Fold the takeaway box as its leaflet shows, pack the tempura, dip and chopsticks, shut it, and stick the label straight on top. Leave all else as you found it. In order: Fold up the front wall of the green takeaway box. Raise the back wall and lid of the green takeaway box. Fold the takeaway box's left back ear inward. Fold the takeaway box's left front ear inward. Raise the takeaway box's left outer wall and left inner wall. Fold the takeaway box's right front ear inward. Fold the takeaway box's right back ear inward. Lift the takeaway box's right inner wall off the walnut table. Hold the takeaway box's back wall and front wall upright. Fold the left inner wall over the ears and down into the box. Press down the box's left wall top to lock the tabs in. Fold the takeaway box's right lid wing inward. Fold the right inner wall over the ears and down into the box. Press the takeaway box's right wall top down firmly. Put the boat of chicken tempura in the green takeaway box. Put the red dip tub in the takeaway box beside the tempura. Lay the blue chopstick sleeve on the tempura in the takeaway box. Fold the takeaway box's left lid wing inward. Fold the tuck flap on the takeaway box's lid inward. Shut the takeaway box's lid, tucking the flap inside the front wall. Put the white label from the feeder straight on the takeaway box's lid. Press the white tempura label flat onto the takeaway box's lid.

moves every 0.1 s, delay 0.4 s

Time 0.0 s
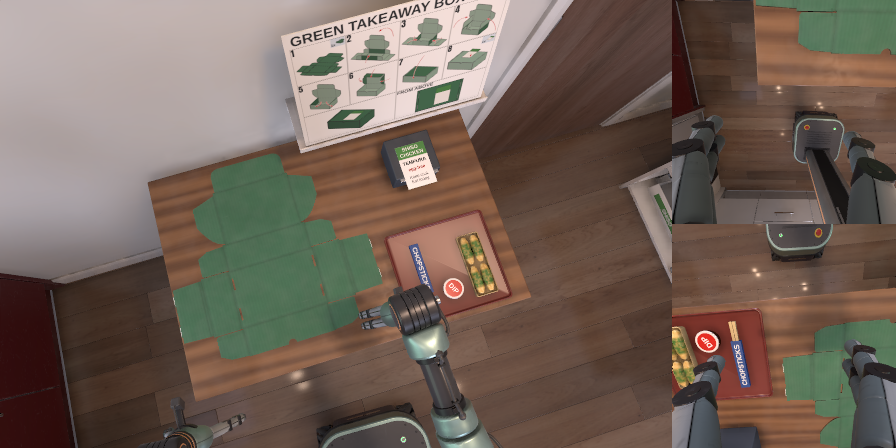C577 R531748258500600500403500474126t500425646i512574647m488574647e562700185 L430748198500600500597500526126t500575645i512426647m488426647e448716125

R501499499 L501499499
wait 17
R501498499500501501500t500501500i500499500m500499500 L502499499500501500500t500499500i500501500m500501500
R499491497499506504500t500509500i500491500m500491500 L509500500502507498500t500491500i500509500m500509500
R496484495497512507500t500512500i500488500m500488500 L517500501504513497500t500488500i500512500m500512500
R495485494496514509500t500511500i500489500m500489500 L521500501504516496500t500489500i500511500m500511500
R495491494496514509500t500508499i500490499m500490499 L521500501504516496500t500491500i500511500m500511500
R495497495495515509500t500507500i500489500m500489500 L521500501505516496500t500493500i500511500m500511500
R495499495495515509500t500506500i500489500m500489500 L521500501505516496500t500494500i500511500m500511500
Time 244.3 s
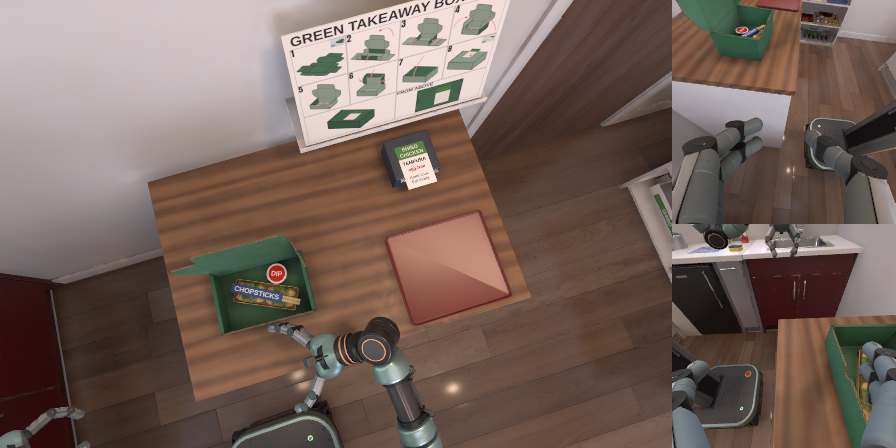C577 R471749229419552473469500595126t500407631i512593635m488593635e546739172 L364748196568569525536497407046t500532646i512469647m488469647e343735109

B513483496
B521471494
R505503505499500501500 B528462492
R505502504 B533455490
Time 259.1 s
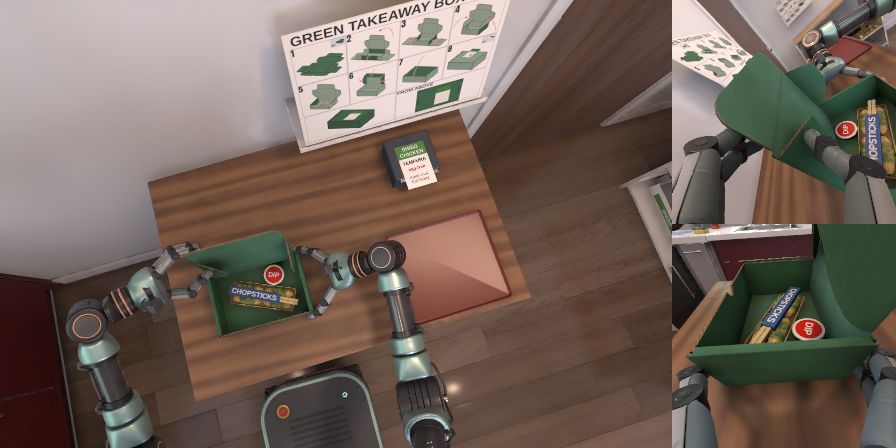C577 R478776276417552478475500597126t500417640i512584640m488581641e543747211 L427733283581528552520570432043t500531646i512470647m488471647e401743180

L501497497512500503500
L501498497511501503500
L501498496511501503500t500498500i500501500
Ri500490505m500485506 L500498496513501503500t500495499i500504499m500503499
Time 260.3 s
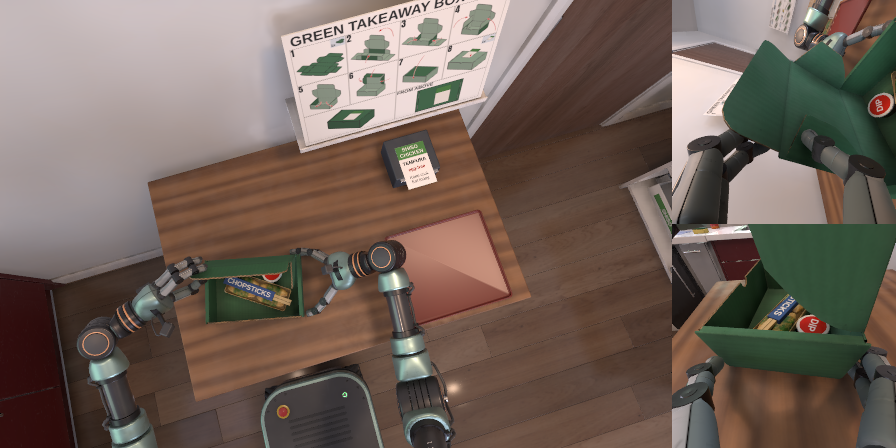C577 R478776276417552478475500597126t500427645i512577644m488573645e543747211 L428731279580507559505598482032t500526644i512475646m488480645e402748170

Ri500503499m500503499 L501499499503500501500t500502501i500502500m500496501
Ri500501500 Lt500503500i500501500m500496500
L501499499500500500500i500499500m500497500
Rm500499500 Lt500503500
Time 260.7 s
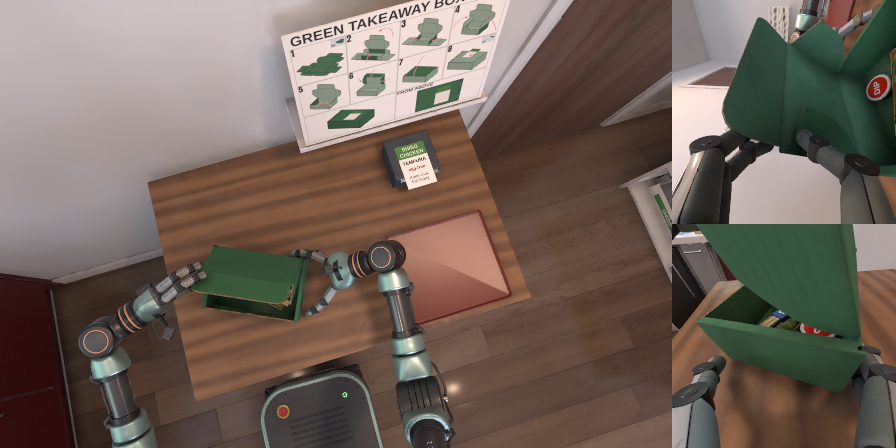C577 R478776276417552478474500597126t500424644i512577645m488577645e543747211 L428732277583499556500600502026t500522644i512477646m488481645e401748169

Lt500502501
Lt500502501m500499501
hold
hold
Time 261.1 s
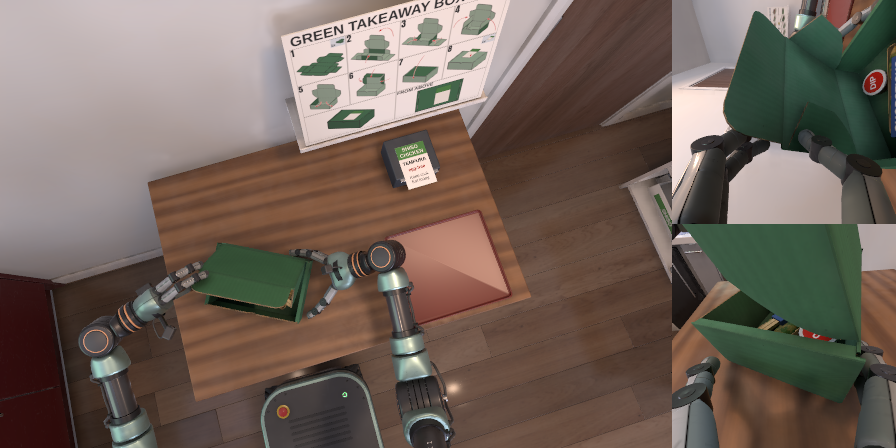C577 R478776276417552478474500597126t500421643i512579644m488578644e543747211 L428732277583499556499600502031t500524644i512476646m488477646e401748170

Lm500499500
Rt500497498i500503498m500503498
R502499500t500489492i500511492m500512492
R503499501500501500500t500484488i500516489m500517489 Li500499500
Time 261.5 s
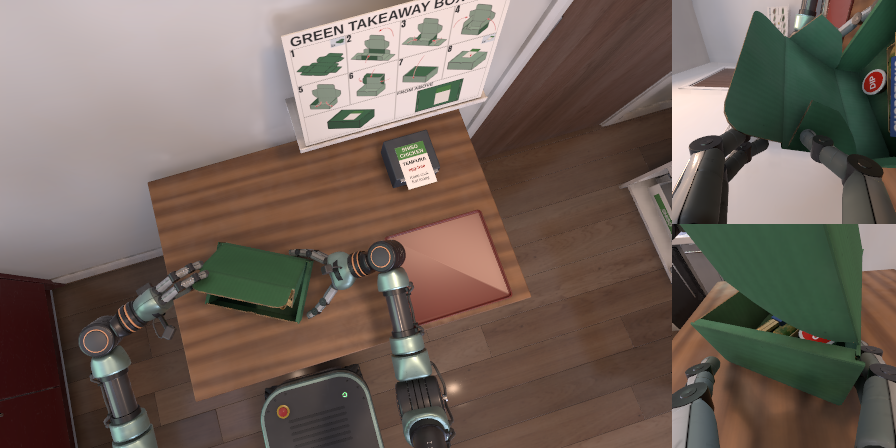C577 R478776276417552478474500597126t500421643i512579644m488578644e543747211 L428732277583500556499600502034t500526645i512475646m488476647e402748170

R506499499500505500500 L501499501499501501500
R509500495500510500500t500492494i500509494 L502498504497502502500
R510500492500513500500 L504497508494504504500
R508499492500513500500 L505497512491506506500i500501500
R504499493500513500500 L506498516489508506500
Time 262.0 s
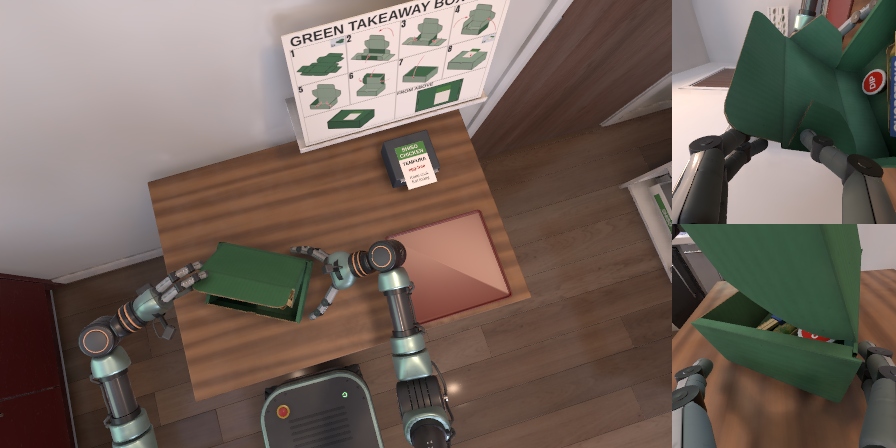C577 R479776277417552478475500597126t500412637i512587639m488586639e544747211 L428732277583500556499600502035t500526645i512475646m488475647e402748170

R502499494500513500500 L506500518488508506500
R501499494500513501500 L506501517488508506500t500499501i500502500
R501499493500513501500 L506500514489507505500
R502499492500513500500 L504499508493504503500
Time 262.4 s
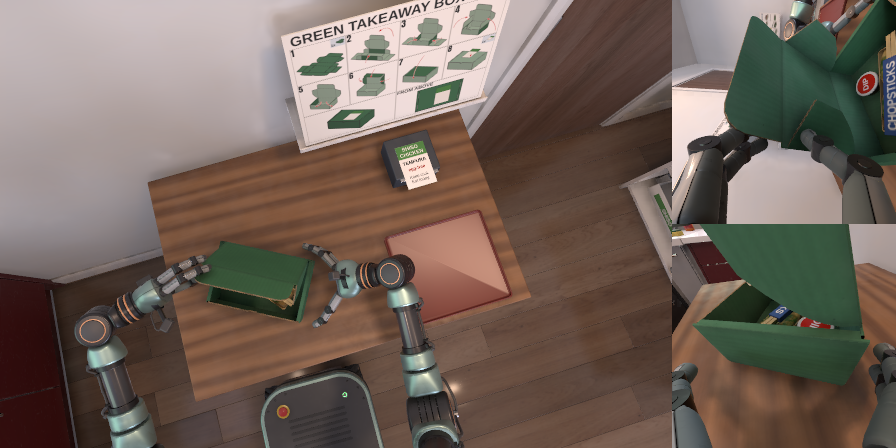C577 R482776275415552492491500600126t500404631i512595633m488595633e550751201 L429732281586510550493599493036t500527645i512474646m488475647e402744177

R501499492500512500500 Li500503500
R500499494501508500500
Lt500498499i500503499
R500499500
